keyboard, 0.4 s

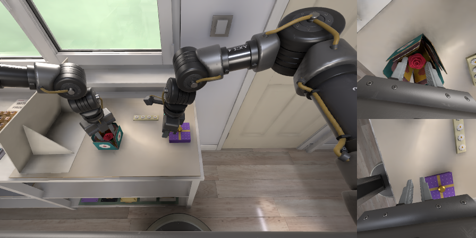R -51 472 328, -27 96 0, 0 0 100, 18. L -312 544 360, 0 100 0, 69 0 72, 44. Base. Head 0 50. Camera 603, 0 77 64, 100 0 0

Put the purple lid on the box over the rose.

L> r60
